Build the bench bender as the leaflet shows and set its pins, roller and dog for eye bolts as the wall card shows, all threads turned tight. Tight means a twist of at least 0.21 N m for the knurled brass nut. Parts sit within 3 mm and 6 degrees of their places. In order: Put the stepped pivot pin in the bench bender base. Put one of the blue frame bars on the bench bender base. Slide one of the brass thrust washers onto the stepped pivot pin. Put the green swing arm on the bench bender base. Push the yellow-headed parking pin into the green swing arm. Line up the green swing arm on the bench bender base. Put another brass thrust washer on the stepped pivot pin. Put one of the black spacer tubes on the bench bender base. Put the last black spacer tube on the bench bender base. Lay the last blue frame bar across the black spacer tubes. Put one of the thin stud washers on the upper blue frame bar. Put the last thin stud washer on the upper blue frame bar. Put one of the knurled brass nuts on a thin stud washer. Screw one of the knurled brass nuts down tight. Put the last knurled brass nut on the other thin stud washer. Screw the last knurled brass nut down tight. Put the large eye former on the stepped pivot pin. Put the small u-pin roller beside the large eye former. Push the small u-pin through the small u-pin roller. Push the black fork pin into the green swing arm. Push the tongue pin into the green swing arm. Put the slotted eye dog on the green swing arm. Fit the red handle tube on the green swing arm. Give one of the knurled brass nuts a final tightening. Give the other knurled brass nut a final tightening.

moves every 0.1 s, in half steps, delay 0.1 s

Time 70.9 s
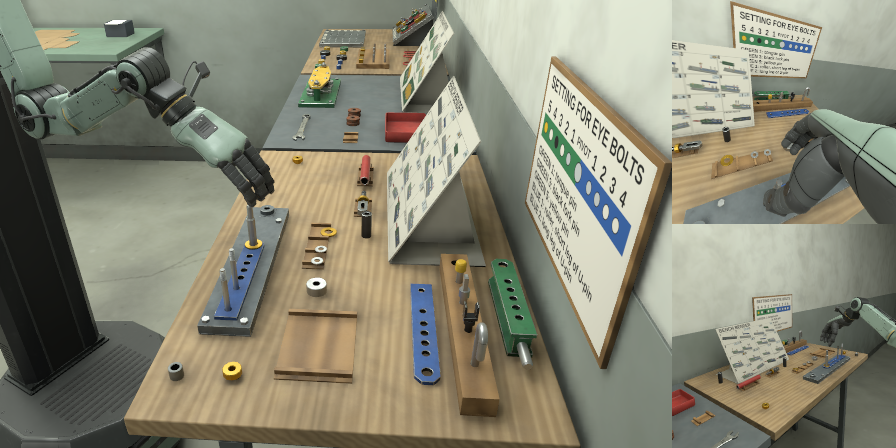C530 R453615487528592528571500430071t520514649i527605650m505602650r484603645e343594530

Rt500501500i500489500m500495500r500495500 B500500499
Rt500501500i500495500m500495500r500495500 B503500494
Rt500501500i500495500 B508500485
Rt500502500i500499500m500499500 B513500474
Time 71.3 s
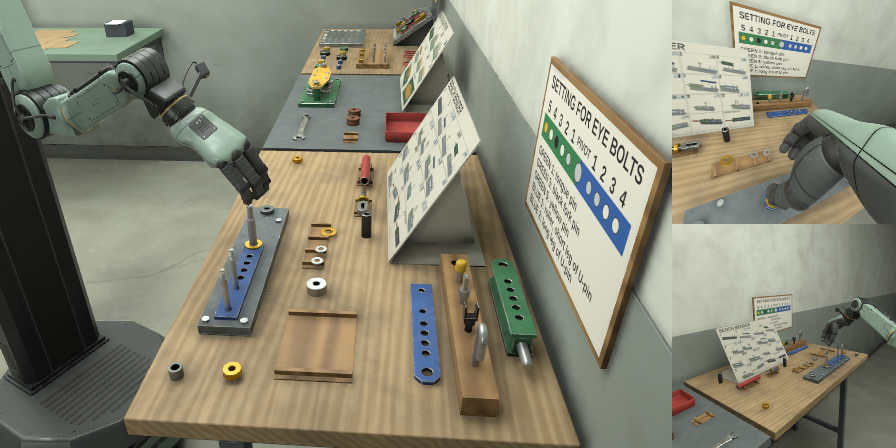C530 R453615485528592528570500429053t520520649i527592650m505592650r484592645e344594528

R503502494t500506500i500496500m500499500 B518499463
Rt500501500i500499500 B522499455
R498500496t500502500i500498500m500499500 B526499449
Rt500498500i501500500 B528499444
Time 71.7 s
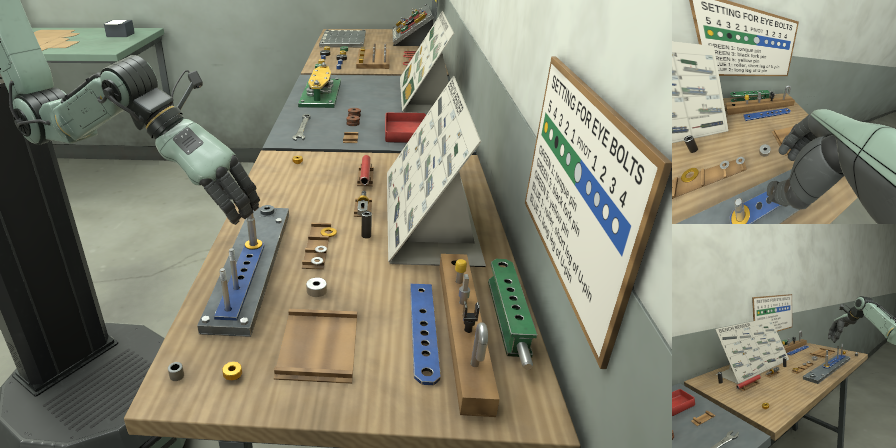C530 R450615461531592524561500421047t520524649i527589650m505590650r484591645e348594517

Rt500499500 B530498440
Ri500501500 B530498439
R499500497 B530498442
B529498445
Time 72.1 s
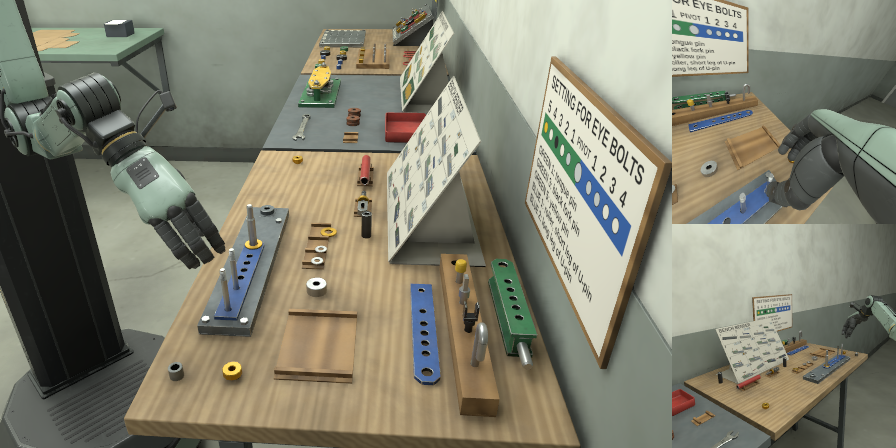C530 R442615431535592519547500412048t520523649i528589650m505590650r484591645e350594505

B526499449
B522499456
B518499463
R500498504 B514499472
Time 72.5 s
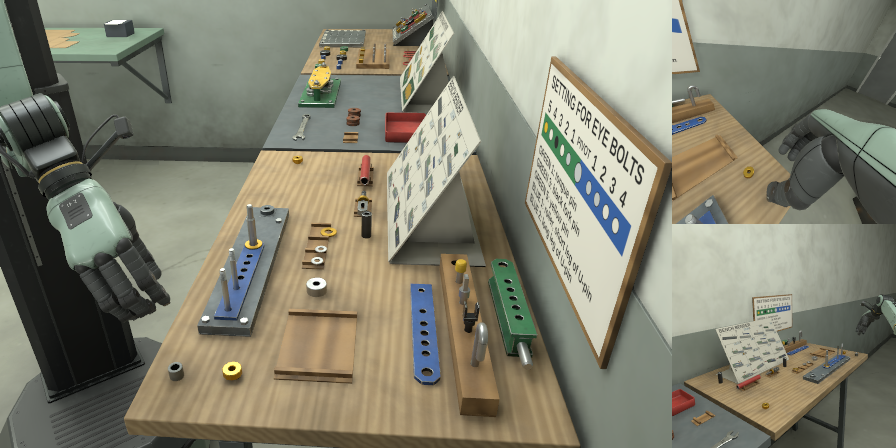C530 R428615400538592513531501405048t520523649i527590650m505590650r484591645e350594488

B509500482
R503500503 B504500493
B505500501
B513500507
